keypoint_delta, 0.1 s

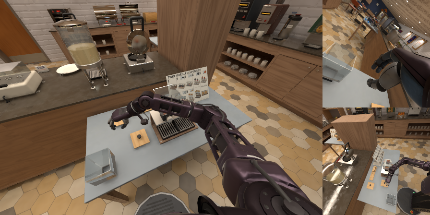R -201 426 286, -32 95 -4, -93 -32 -19, 23, tips 13 22 104, 20 57 105, 5 57 105, -8 34 55, -18 33 50. Base. Head -14 46. Camera 713, 0 72 70, 100 0 0

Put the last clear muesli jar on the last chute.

R499503497494499498503501498t500500500i500500500m500500500r500500500l500499500 B500500500 E501500
